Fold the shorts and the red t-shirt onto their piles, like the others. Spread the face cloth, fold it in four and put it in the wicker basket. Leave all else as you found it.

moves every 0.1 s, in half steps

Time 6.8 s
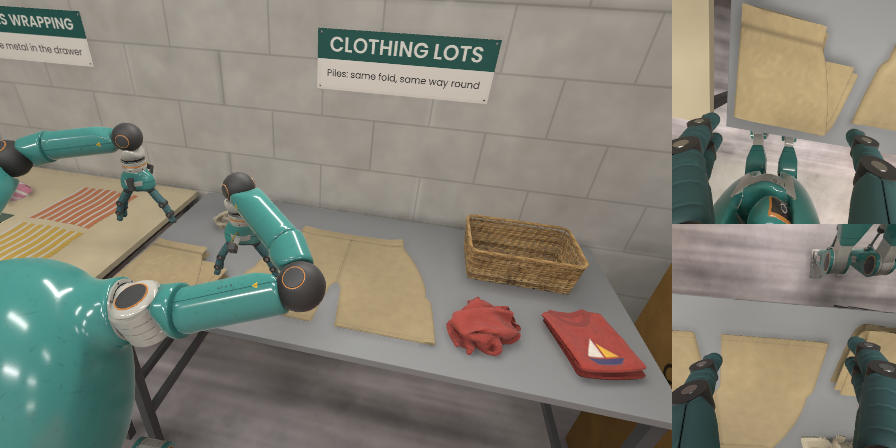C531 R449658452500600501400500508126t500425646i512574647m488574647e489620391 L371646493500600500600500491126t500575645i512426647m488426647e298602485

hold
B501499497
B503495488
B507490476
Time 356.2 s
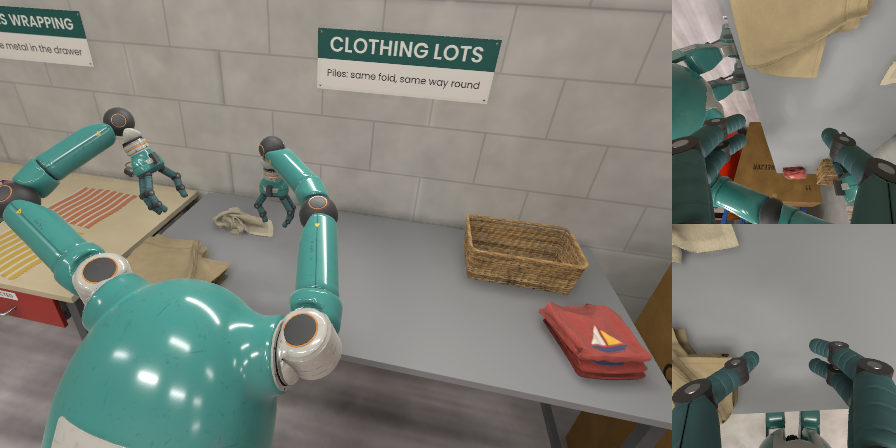C531 R457658517500600500597500477052t500465645i512534647m488534647e495617453 L390631491547587485531500595079t500549645i512453646m488452646e318616454

B497539509
B497538509
B496538508
B496537508
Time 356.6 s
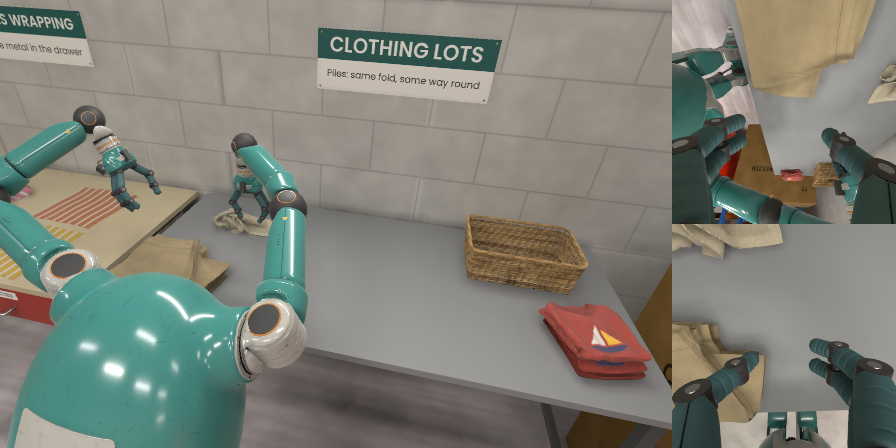C531 R436658522500600500598500480052t500465645i512534647m488534647e476617459 L370631494548587486529500596079t500549645i512453646m488452646e299616454

B497536508
B497535508
B497533508
B497531507
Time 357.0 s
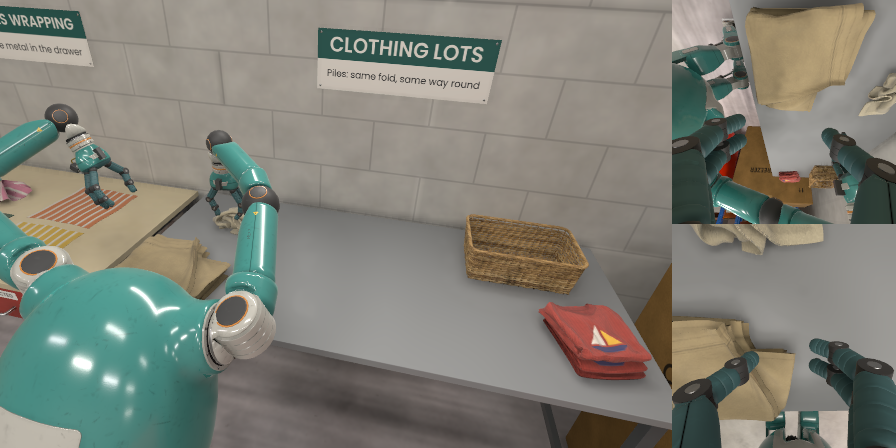C531 R418658525500600500598500482052t500465645i512534647m488534647e459617463 L352631496548587487526500596079t500549645i512453646m488452646e282616455

B497530507
B497528506
B498525506
B498523505
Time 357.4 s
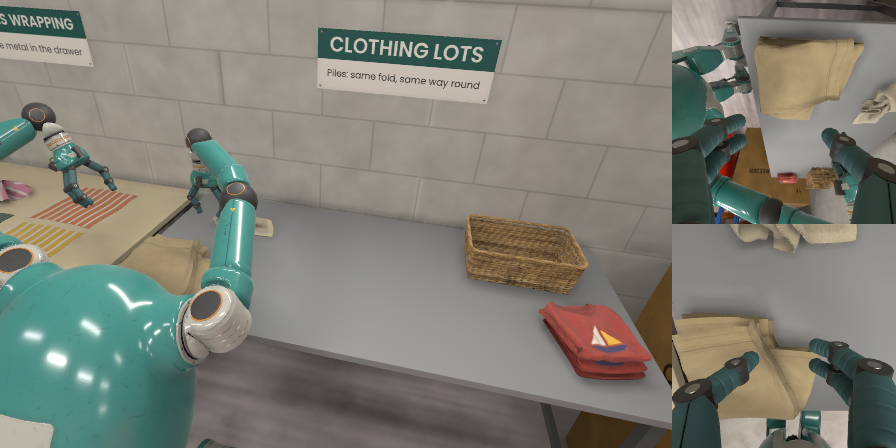C531 R403658528500600500599500484052t500465645i512534647m488534647e445617467 L338631497548587488524500597079t500549645i512453646m488452646e268616455

B498521505
B498518504
B499515503
B499512503
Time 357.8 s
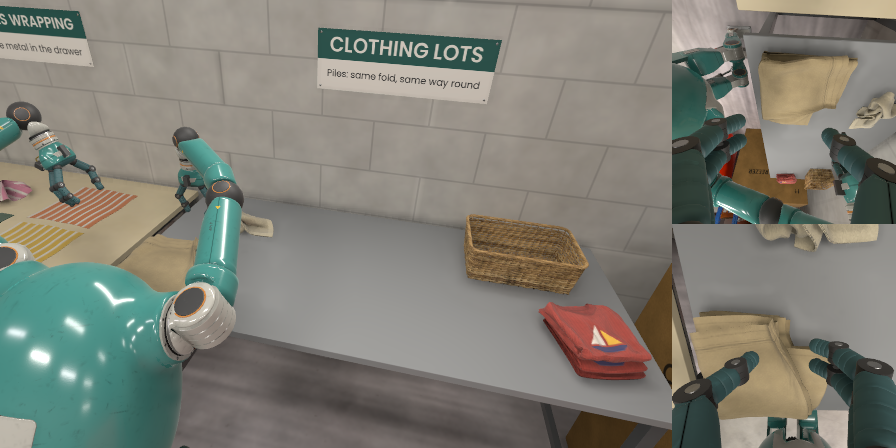C531 R394658529500600500599500485052t500465645i512534647m488534647e436617469 L329631498548587489523500597079t500549645i512453646m488452646e259616454

B499509502
B499507502
hold
hold
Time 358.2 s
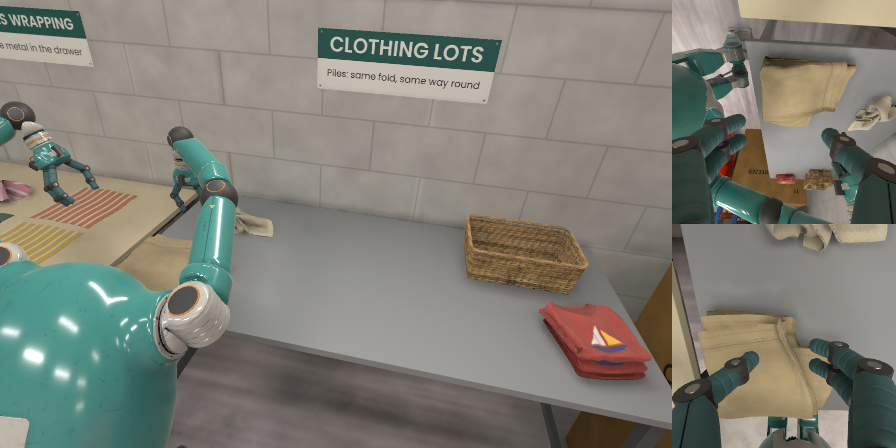C531 R391658530500600500599500486052t500465645i512534647m488534647e432617470 L326631498549587489523500597079t500549645i512453646m488452646e256616454

hold
hold
hold
hold
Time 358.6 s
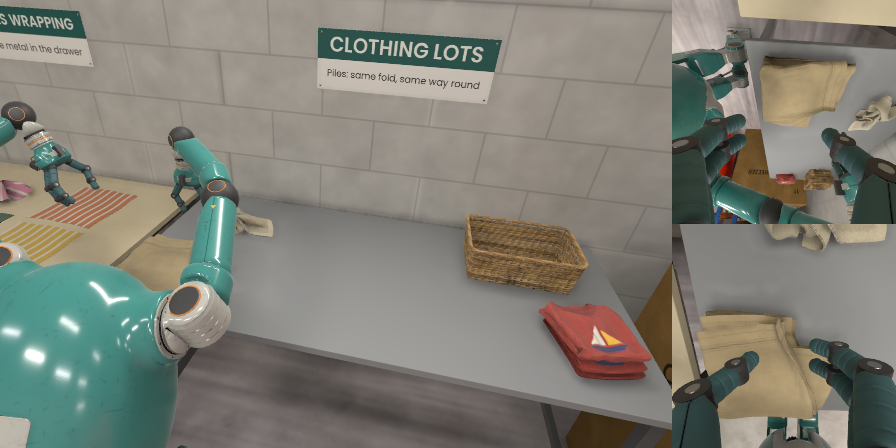C531 R391658530500600500599500486052t500465645i512534647m488534647e432617469 L327631498548587489523500597079t500549645i512453646m488452646e256616454

hold
hold
R498510499
R494524499499498497500
R493538501500496496500
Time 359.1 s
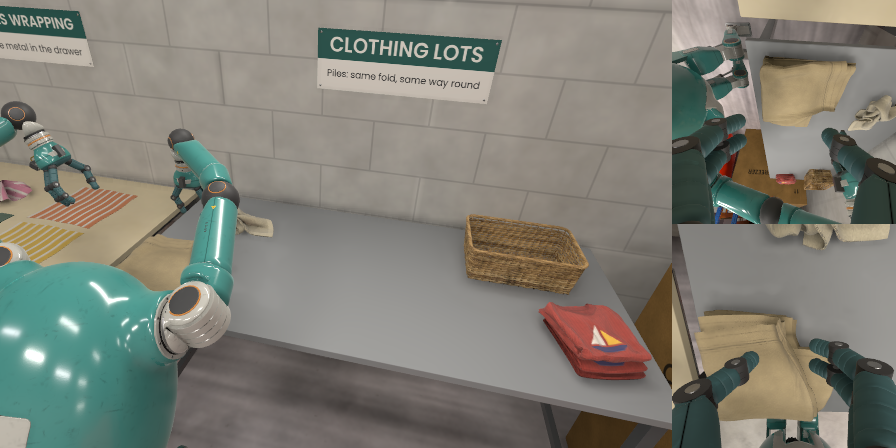C531 R391661529501600500599499486052t500465645i512534647m488534647e432619470 L327631498548587489523500597079t500549645i512453646m488452646e256616454

R488546501500496496500
R489548499498496495500
R489550499498496495500
R489550499500496496500
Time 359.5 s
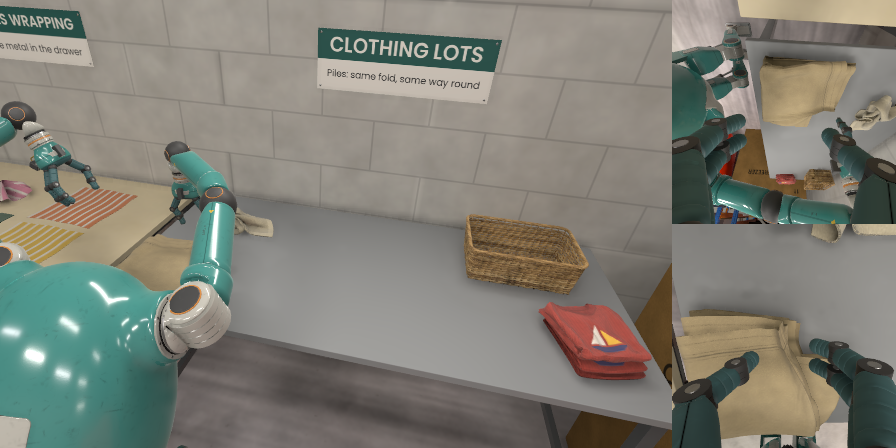C531 R388671530505600499599495489052t500465645i512534647m488534647e430624471 L327631498548587489523500597079t500549645i512453646m488452646e256616454

R489550499497496497500
R487550500497496497500
R487550500500496496500
R491544500500496496500
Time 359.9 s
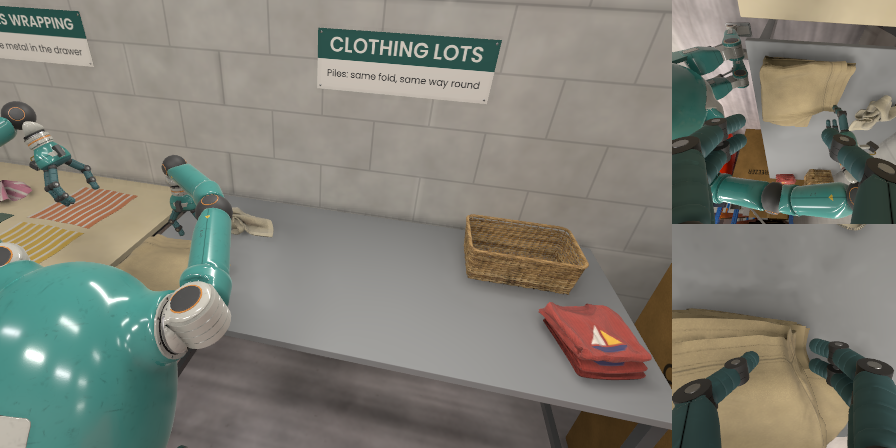C531 R386683530508600498599492492052t500465645i512534647m488534647e426630471 L327631498548587489523500597079t500549645i512453646m488452646e256616454

R494536499500496496500
R494528499
R496520500
R497510501498500499500
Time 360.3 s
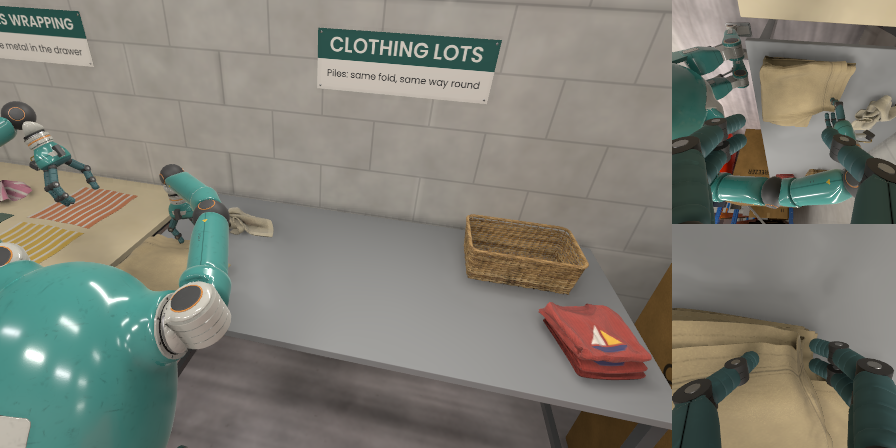C531 R385689530510599498599490494052t500465645i512534647m488534647e424633472 L327631498548587489523500597079t500549645i512453646m488452646e256616454

hold
hold
hold
Rt500504500i500495500m500496500
Rt500505500m500495500
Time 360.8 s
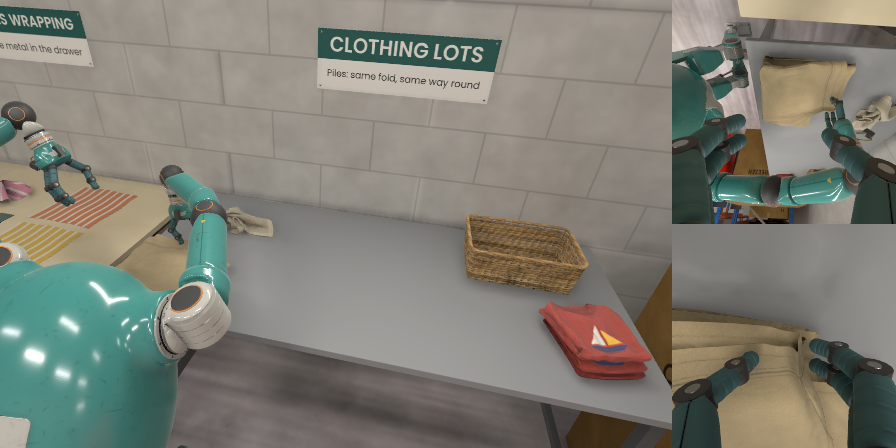C531 R384689530510599497599490494051t500465645i512534647m488534647e423634471 L327631498548587489523500597079t500549645i512453646m488452646e256616454

Rt500505500i500495500
Rt500505500i500494500m500495500
Rt500505500i500494500m500495500
Rt500505500i500494500m500495500
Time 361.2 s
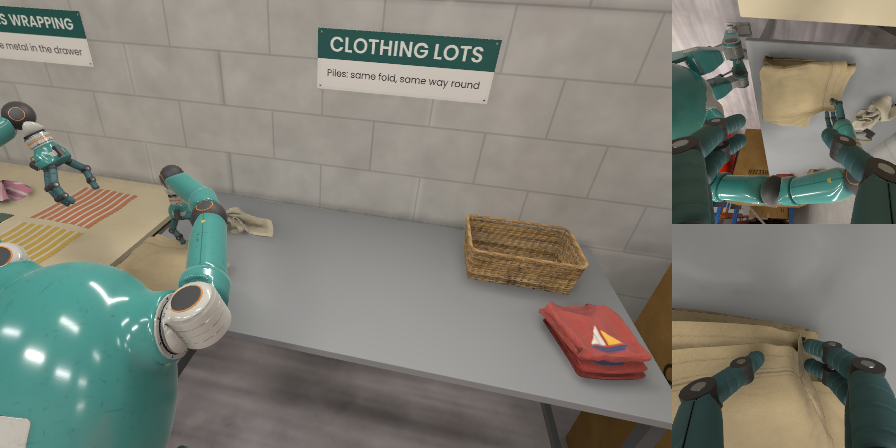C531 R384689530510599497599490494039t500472646i512527647m488528647e423634471 L327631498548587489523500597079t500549645i512453646m488452646e256616454

Rt500505500i500494500m500495500
Rt500505500i500494500m500495500
Rt500505500i500494500m500495500
Rt500505500i500494500m500495500
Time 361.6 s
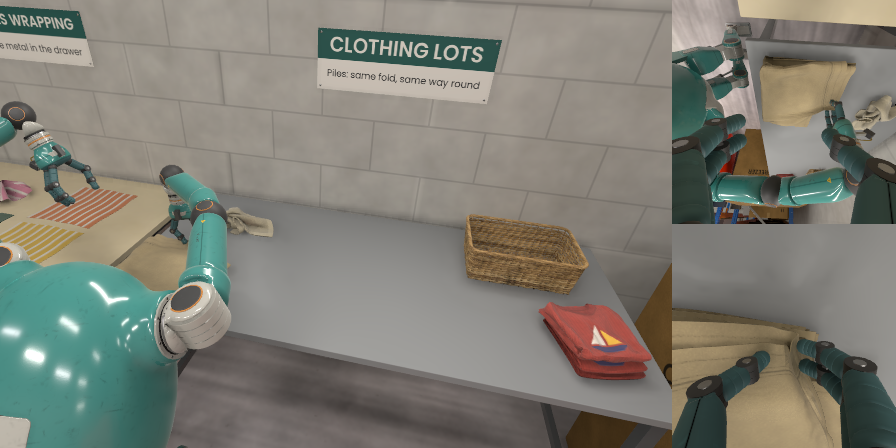C531 R384689530510599497599490494027t500477645i512520647m488522647e423634471 L327631498548587489523500597079t500549645i512453646m488452646e256616454

Rt500505500i500494500m500495500
Rt500505500i500494500m500495500
Rt500505500i500494500m500495500
Rt500505500i500494500m500495500
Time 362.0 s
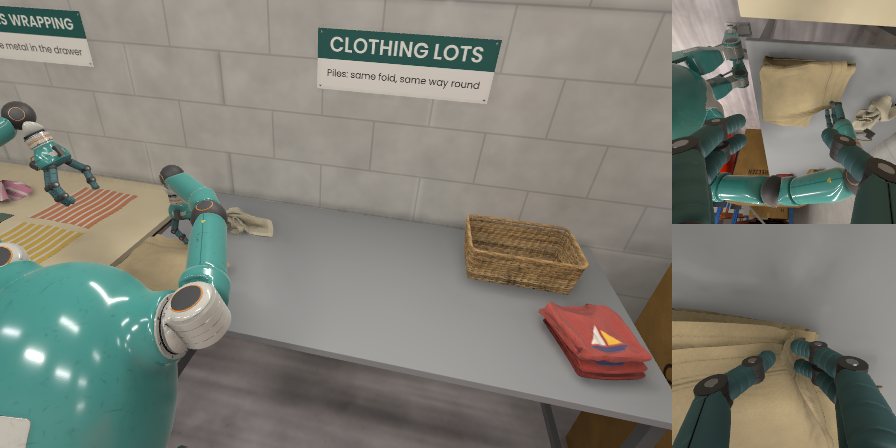C531 R384689530510599497599490494015t500483645i512514647m488517647e423634471 L327631498548587489523500597079t500549645i512453646m488452646e256616454

Rt500505500i500494500m500495500
Rt500505500i500494499m500495500
Rt500505500i500494499m500495500
Rt500505500i500494500m500495500
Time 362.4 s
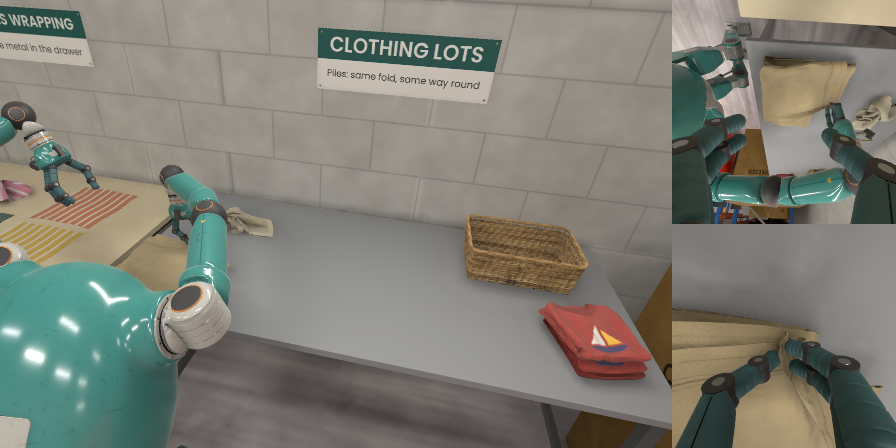C531 R384689530510599497599490494004t500489645i512508647m488512647e423634471 L327631498548587489523500597079t500549645i512453646m488452646e256616454

Rt500505500i500495500m500494500
Rt500505500i500494500m500494500
Rt500506499i500494499m500494499
Rt500505499m500493499
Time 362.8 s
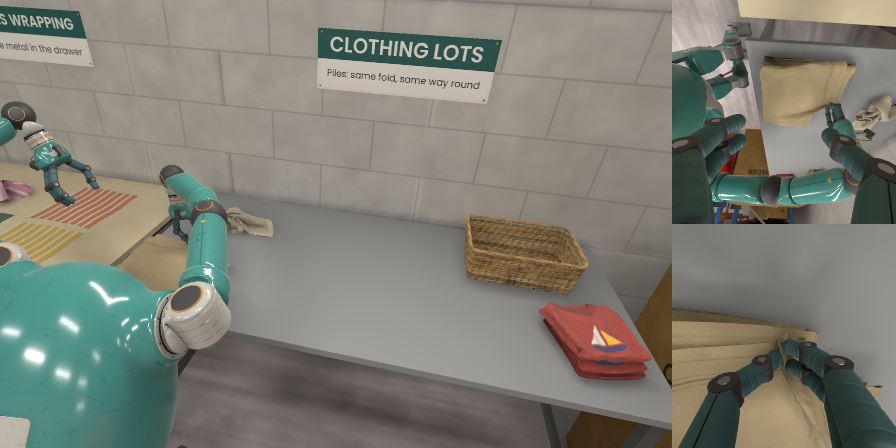C531 R384689530510599497599490494000t500491647i512506649m488507648e423634471 L327631498548587489523500597079t500549645i512453646m488452646e256616454

Rt500502499i500496498m500493499
Rt500507497i500492497m500495498
Rt500518491i500484492m500488493
Rt500527485i500477488m500481489
Rt500529482i500475486m500479488
hold
hold
Rt500527483
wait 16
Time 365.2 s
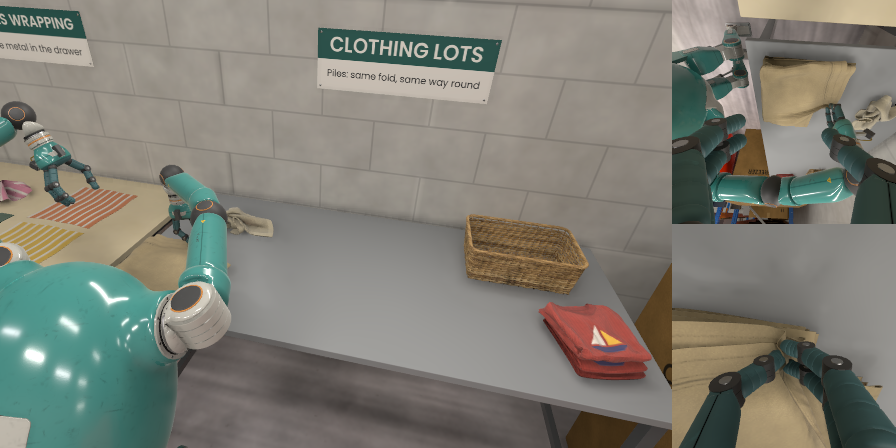C531 R384689530510599497599490494000t500493646i512504648m488505647e423634471 L327631498548587489523500597079t500549645i512453646m488452646e256616454

R499484497502498501500
R495466496505496502500
R493446492506494505500
R492434490506494505500
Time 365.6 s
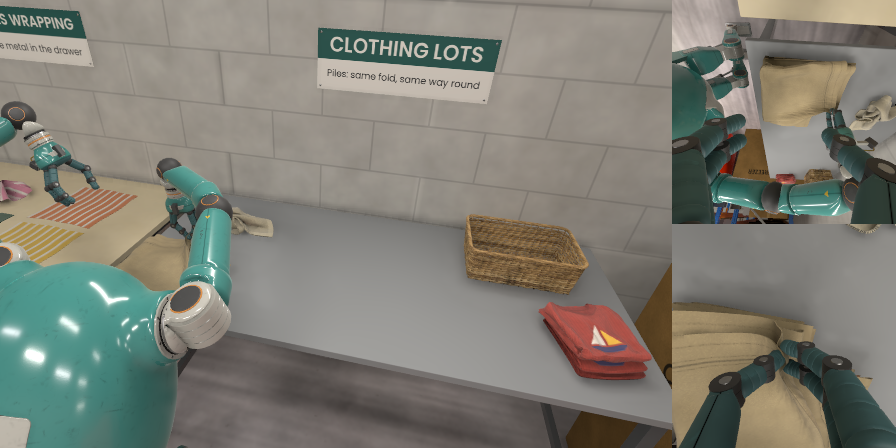C531 R383681528508600501600492497000t500493646i512504648m488505647e427629471 L327631498548587489523500597079t500549645i512453646m488452646e256616454

R492428488506494505500
R493428486506494505500
R496428485508494506500
R499428484508492506500
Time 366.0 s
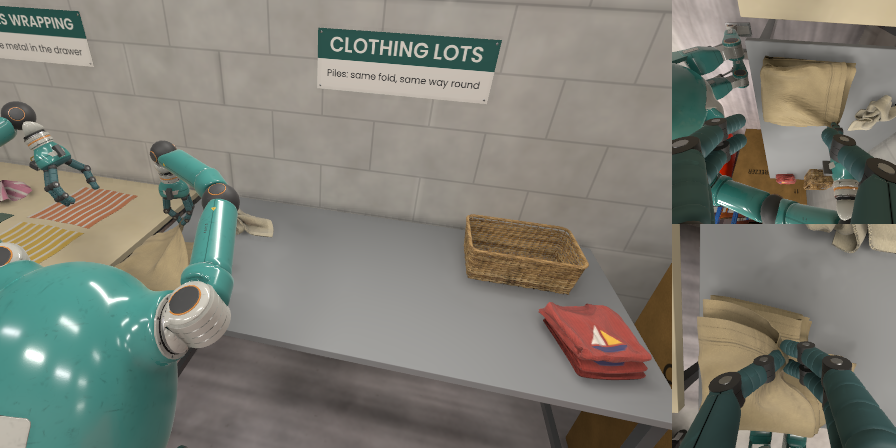C531 R382665525504600508600496502000t500493646i512504648m488505647e432620470 L327631498549587489523500597079t500549645i512453646m488452646e256616454

R500428480509488504500
R501430478511484501500
R506430477513482500500
R509430476515480500500
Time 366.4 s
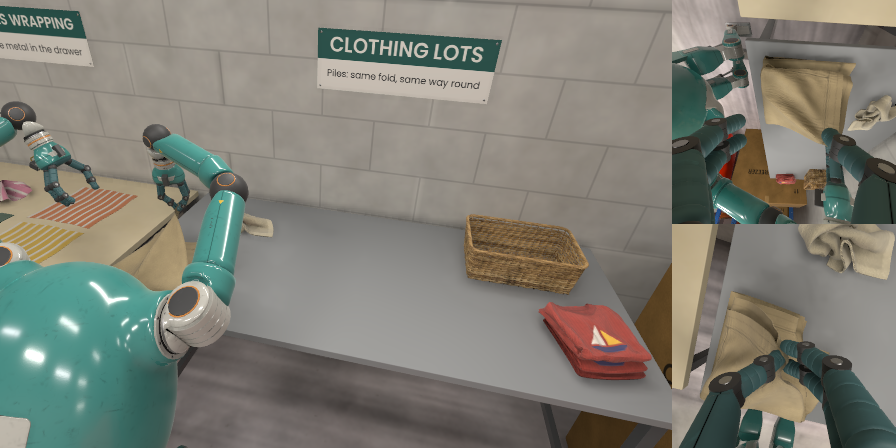C531 R383649520501598518599496514000t500493646i512504648m488505647e439611468 L327631498549587489523500597079t500549645i512453646m488452646e256616454

R512430475513480500500
R514430474513480500500
R516432474513480500500
R518434475513482500500
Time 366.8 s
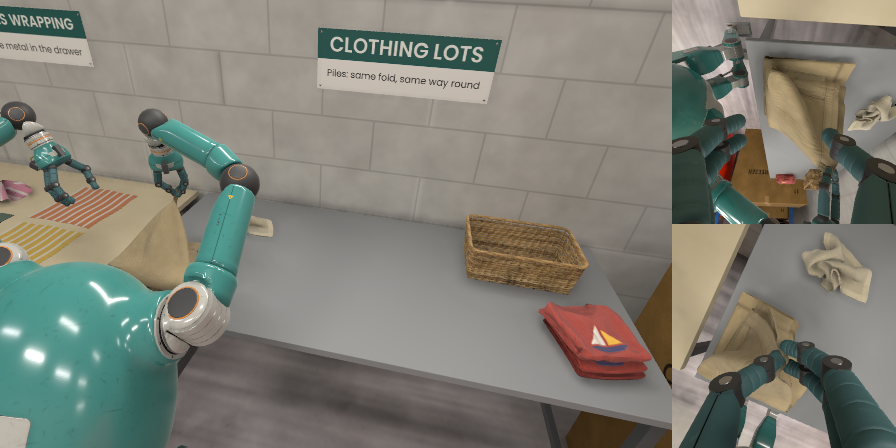C531 R386634515498596528596494529000t500493646i512504648m488505647e447603464 L327631498549587489523500597079t500549645i512453646m488452646e256616454

R519434478514482498500
R520434481515480496500
R523434484516480494500i500477487
R525434485514482493500
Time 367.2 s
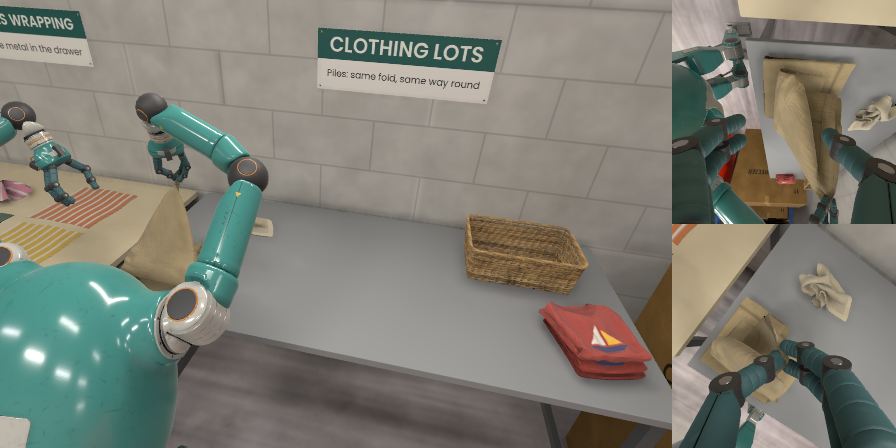C531 R390619511496592539590486541000t500493646i512504647m488505647e453597459 L327631498549587489523500597079t500549645i512453646m488452646e256616454

R527434484515482491500
R532436484515482491500
R535436485517482492500
R537438486517482492500
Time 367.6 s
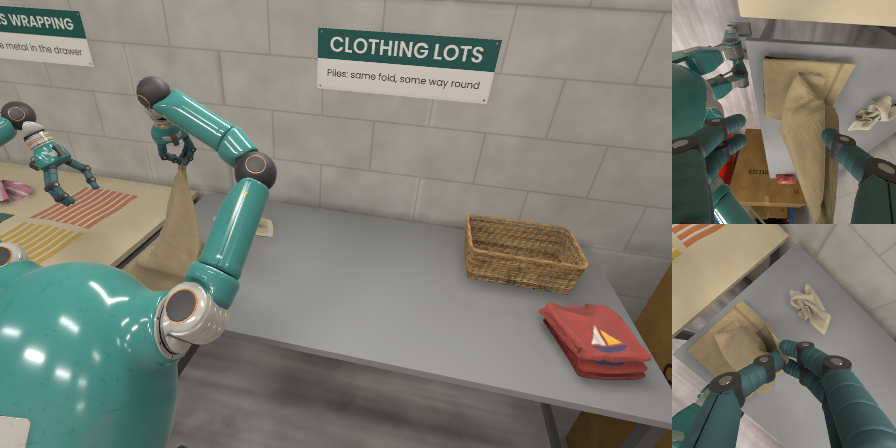C531 R398605508496587550583475551000t500493646i512503647m488505647e459591453 L327631498549587489523500597079t500549645i512453646m488452646e256616454

R540438485516482490500
R541440488515482491500
R537444491514484493500
R535454492511486494500
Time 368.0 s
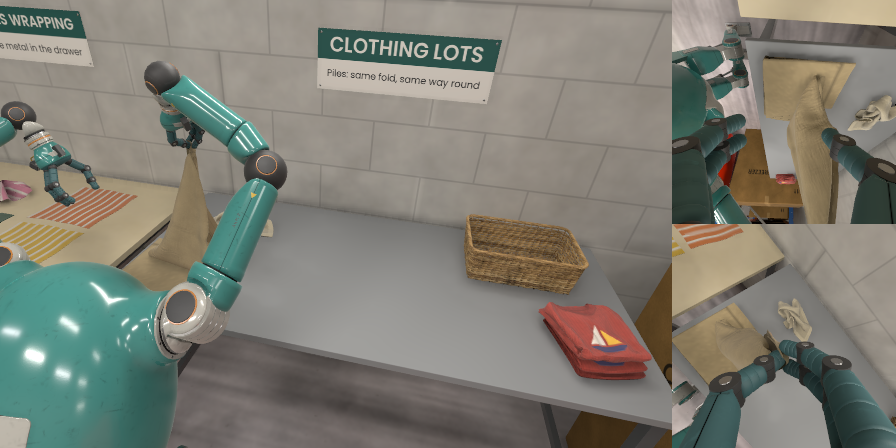C531 R406593505494581558574464558000t500493646i512503647m488505647e466588448 L327631498548587489523500597079t500549645i512453646m488452646e256616454

R527466495509490495500
R517476497506492496500
R510488498503496497500
hold
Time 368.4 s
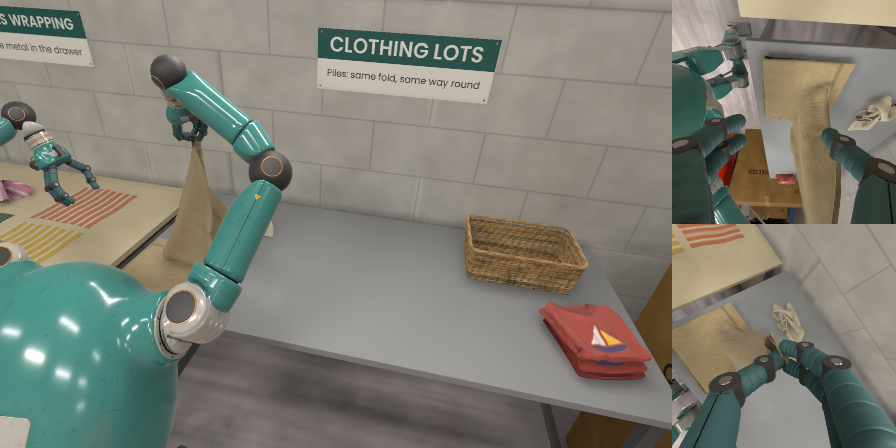C531 R409588505493579561570460560000t500493646i512503647m488505647e469587445 L327631498548587489523500597079t500549645i512453646m488452646e256616454

hold
hold
hold
hold
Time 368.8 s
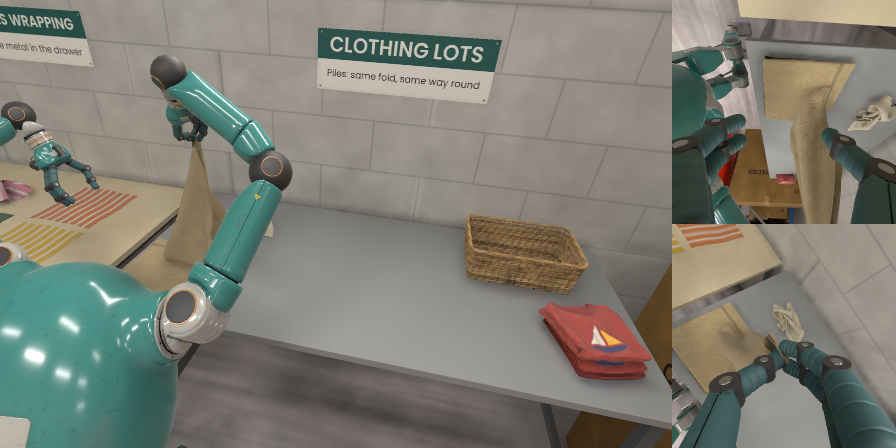C531 R409589505493579561570460559000t500493646i512503647m488505647e469587445 L327631498548587489523500597079t500549645i512453646m488452646e256616454

hold
hold
hold
hold
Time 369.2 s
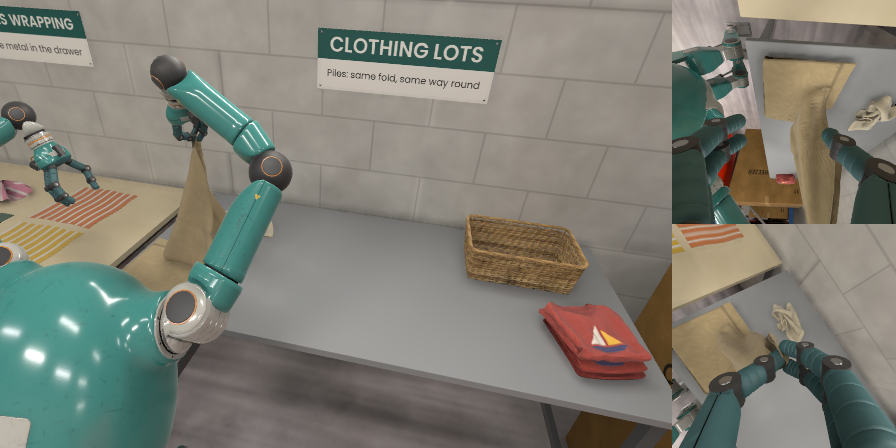C531 R409589505493579561570460559000t500493646i512503647m488505647e469587445 L327631498548587489523500597079t500549645i512453646m488452646e256616454

hold
hold
hold
hold
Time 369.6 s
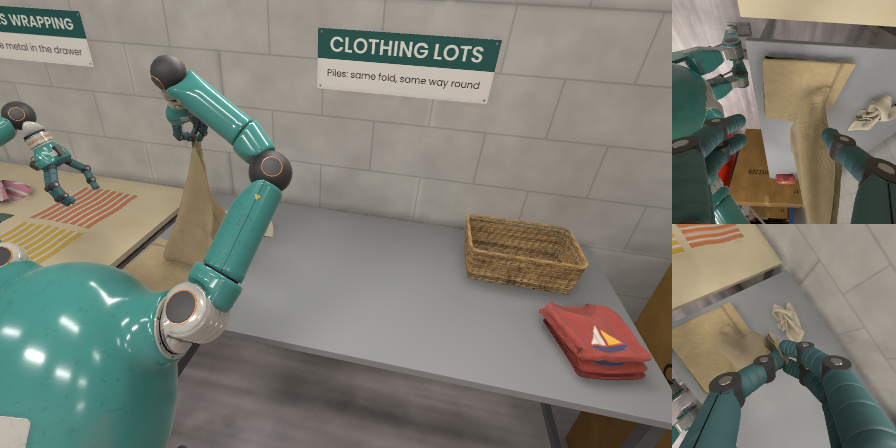C531 R409589505493579561570460559000t500493646i512503647m488505647e469587445 L327631498548587489523500597079t500549645i512453646m488452646e256616454

hold
hold
hold
hold
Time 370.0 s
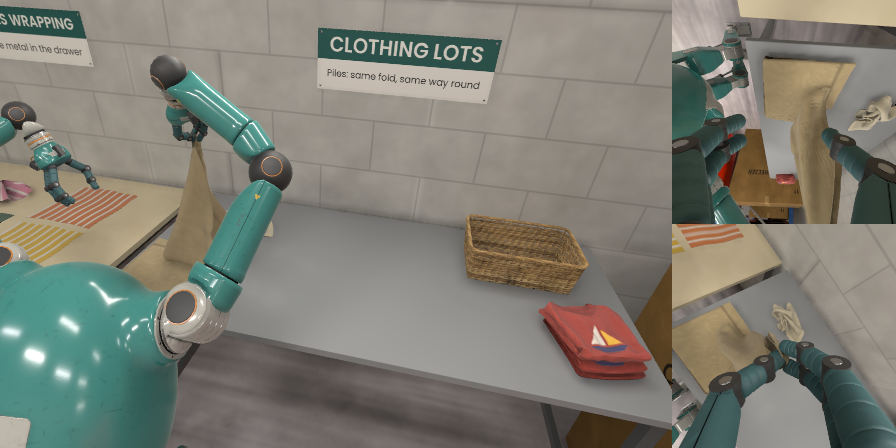C531 R409589505493579561570460559000t500493646i512503647m488505647e469587445 L327631498548587489523500597079t500549645i512453646m488452646e256616454

hold
hold
hold
hold
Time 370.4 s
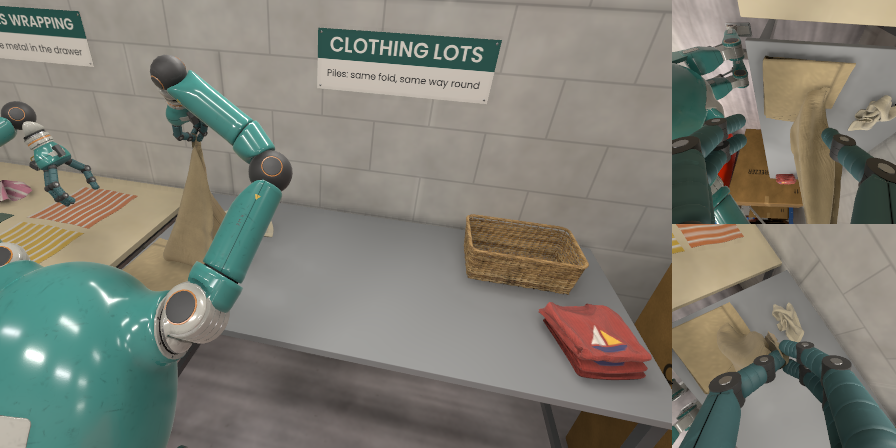C531 R409589505493579561570460559000t500493646i512503647m488505647e469587445 L327631498548587489523500597079t500549645i512453646m488452646e256616454

hold
hold
hold
hold
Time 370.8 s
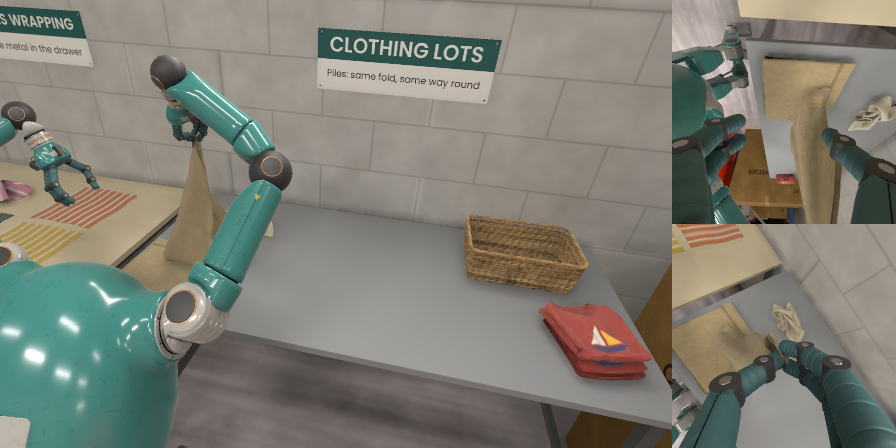C531 R409589505493579561570460559000t500493646i512503647m488505647e469587445 L327631498548587489523500597079t500549645i512453646m488452646e256616454

hold
hold
hold
hold
hold
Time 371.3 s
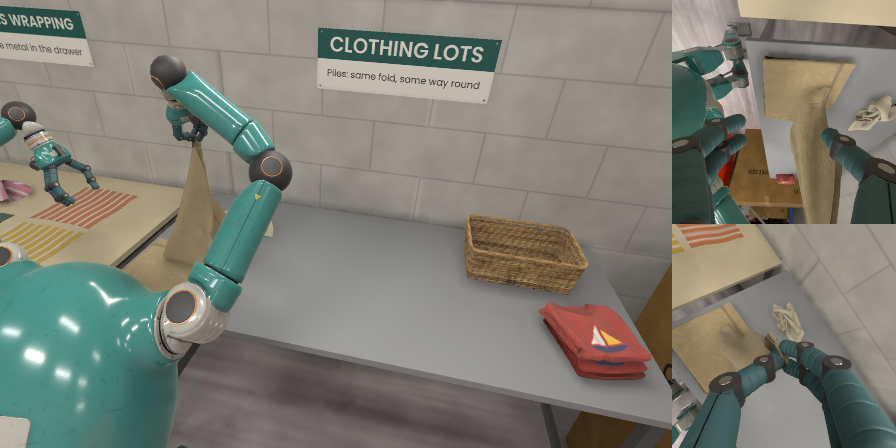C531 R409589505493579561570460559000t500493646i512503647m488505647e469587445 L327631498548587489523500597079t500549645i512453646m488452646e256616454

R510484498502498496500 L508500502499500497500
R521470498505496494500 L517500506499500493500
R534456498507494490500 L529500509499500488500
R546448497508492486500 L537502510498502486500
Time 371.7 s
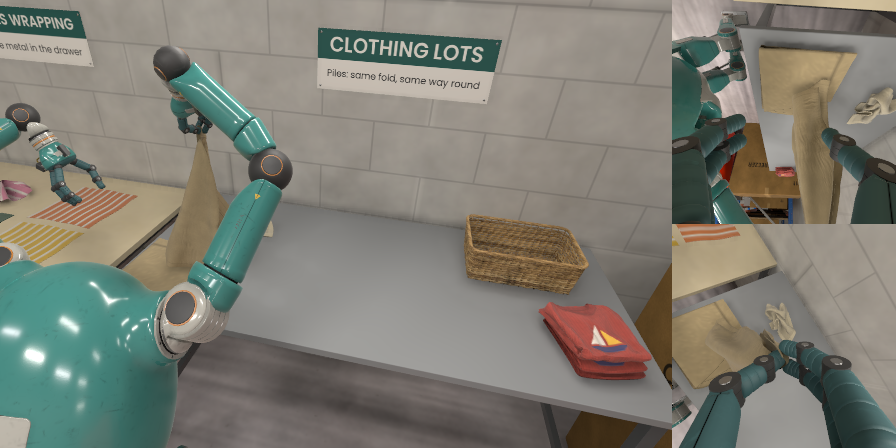C531 R415581504495577564565454560000t500493646i512503647m488505647e469585443 L332631499554583488523499597079t500549645i512453646m488452646e256616455

R551444495510490483500 L543502511498502486500
R551446495510490483500 L545500512499502484500
R550450496507492484500 L547500513497502483500
R553454495507492484500 L549502513497500483500
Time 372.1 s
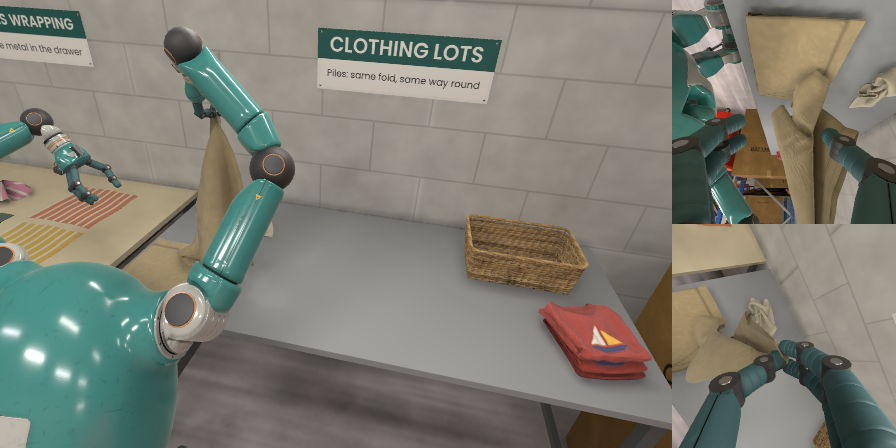C531 R426570504500573568554443561000t500493646i512503647m488505647e471582439 L342631502563576485525499597079t500549645i512453646m488452646e259616459

R554456496510490483500 L551502514499500484500
R554460496510490483500 L553500513499502484500
R555464494509492484500 L553500513499502484500
R555468494507492484500 L555502514498500486500
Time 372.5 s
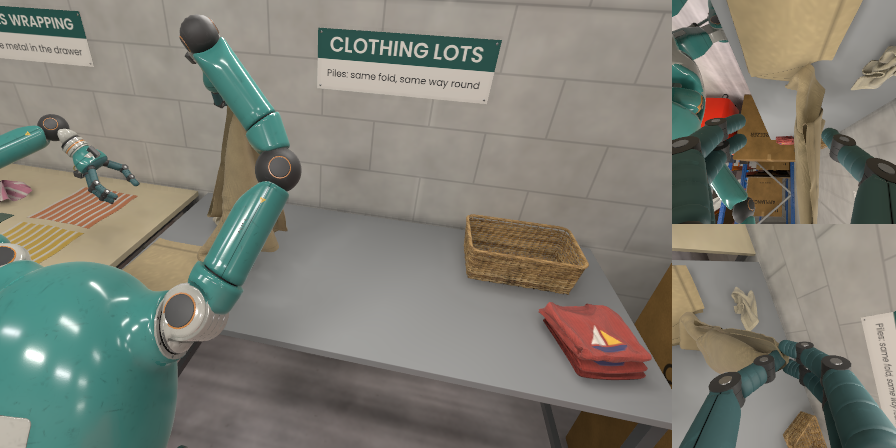C531 R439562503504568573542432560000t500493646i512503647m488505647e474581434 L354631505571568483525497597079t500549645i512453646m488452646e262617464

R557470495506494483500 L557502515496500485500
R559472496503496484500 L560502514497502483500
R562472495501498483500 L563502516499502484500e527500532
R560474494501498483500 L565502517498502486500e531500534
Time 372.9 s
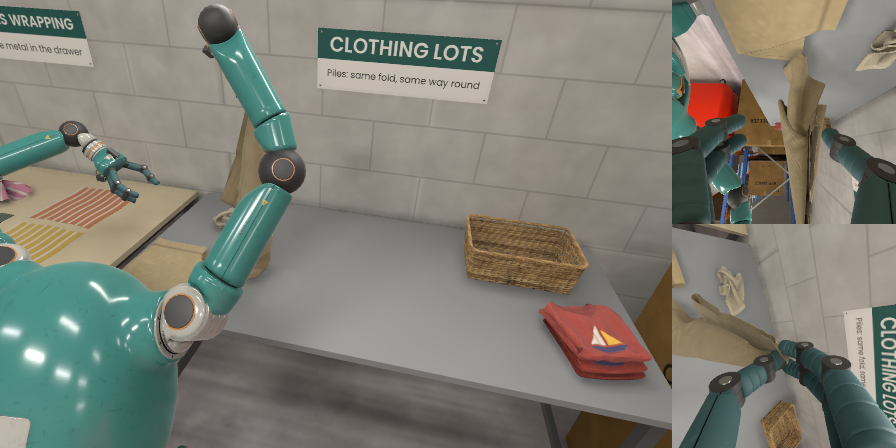C531 R452556502510565575531426560000t500493646i512503647m488505647e477580431 L368631508578559480526497596079t500549645i512453646m488452646e267618471

R562478495503498484500 L567500517498502486500e535504538
R563480496503498484500 L569502516498502486500e535510538
R557484495503498484500 L563502516500502487500e533506533
R548490496502498486500 L553502513499502488500
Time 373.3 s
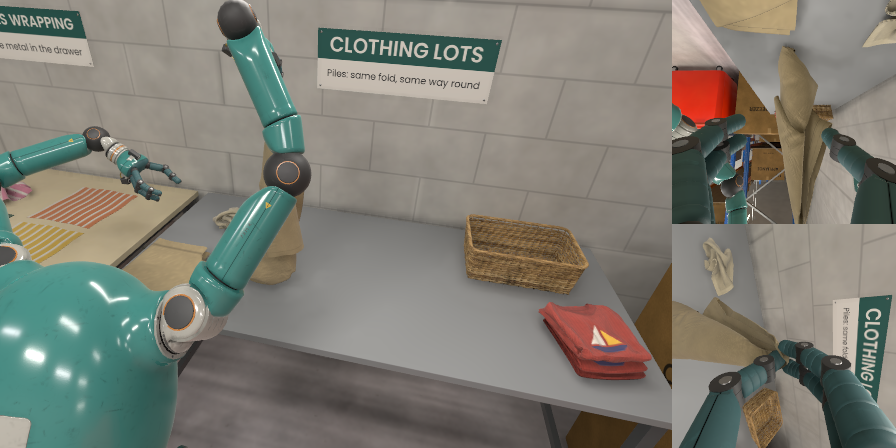C531 R465552501516562576521422559000t500493646i512502647m488505647e480580427 L382631512584550478528496596079t500549645i512453646m488452646e275619479

R537492497501498489500 L540500509498502490500
R525494498501498494500 L528500506
R512496499 L514500502
L504500500
